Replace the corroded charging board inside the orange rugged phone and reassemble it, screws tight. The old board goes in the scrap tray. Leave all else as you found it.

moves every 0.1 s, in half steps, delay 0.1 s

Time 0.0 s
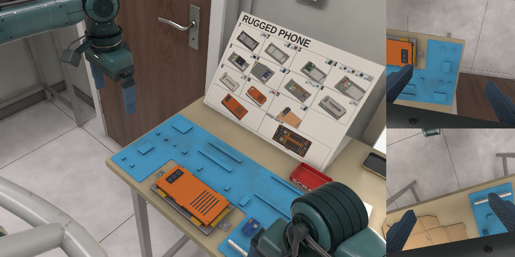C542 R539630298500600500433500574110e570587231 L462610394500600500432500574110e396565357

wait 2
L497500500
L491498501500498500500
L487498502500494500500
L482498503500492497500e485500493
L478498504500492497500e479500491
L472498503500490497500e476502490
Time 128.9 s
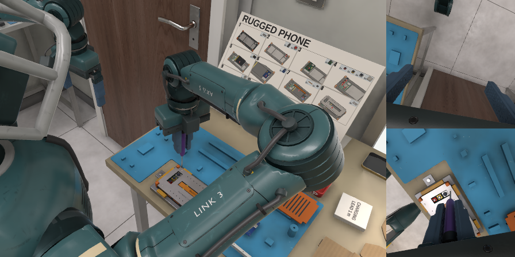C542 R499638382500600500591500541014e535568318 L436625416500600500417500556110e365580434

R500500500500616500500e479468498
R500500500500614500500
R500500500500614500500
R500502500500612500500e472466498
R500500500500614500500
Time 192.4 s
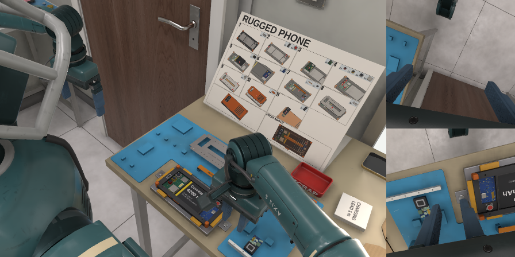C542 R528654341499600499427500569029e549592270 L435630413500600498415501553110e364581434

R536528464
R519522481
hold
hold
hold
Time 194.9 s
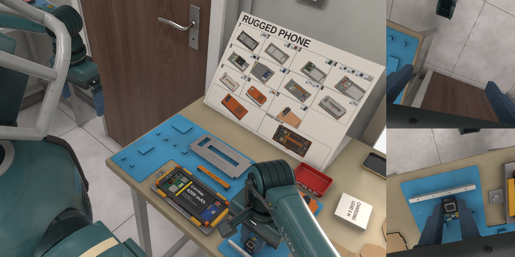C542 R535658334500600500427500569022e547597260 L435630413500600499415501553110e364581434

R446476542e512470558
R435488547e512466571
R432496550
R432502550
R446510542
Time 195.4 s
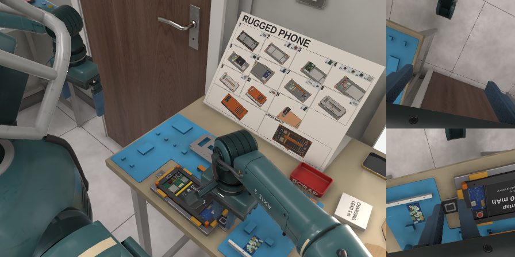C542 R520654346500600499427501568022e550589275 L435630413500600499415501553110e364581434

R461516528
R481512514
hold
hold
R500500500
R500502500
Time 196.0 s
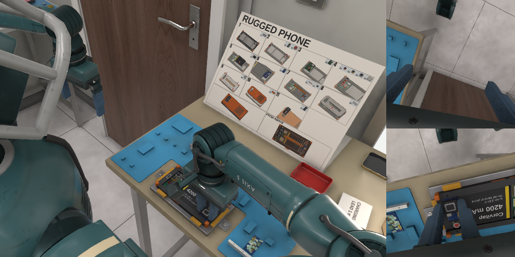C542 R513656351500600499427500568022e550588287 L435630413500600499415501553110e364581434

R500506500
R500508500
R498508501
R498506501
R500504500
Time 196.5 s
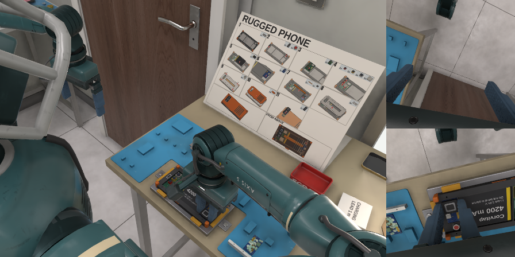C542 R513658351500600499427500568022e550589287 L435630413500600498415501553110e364581434

hold
hold
R500502500500500500504
hold
R500498500
R500492500
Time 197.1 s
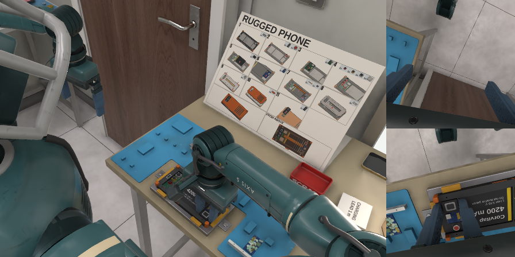C542 R513658351500600500427500568026e550589287 L435630413500600499415501553110e364581434

R500490500500500500474
hold
hold
hold
hold
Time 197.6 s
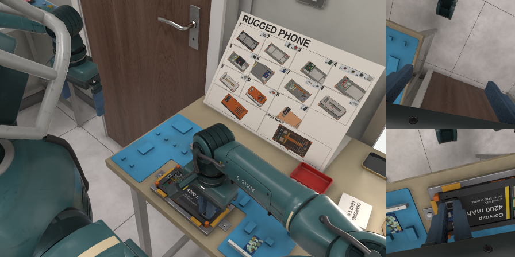C542 R513657351500600499427500568005e550588287 L435630413500600498415501553110e364581434

hold
R500504500
R500512500
R500518500
R500518500e499500506
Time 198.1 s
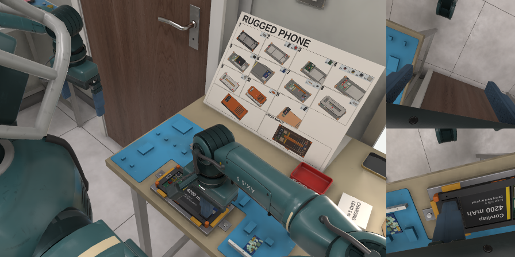C542 R513658351500600500427500569000e550589287 L435630413500600498415501553110e364581434

R500520500
hold
hold
R500496500
R500478503
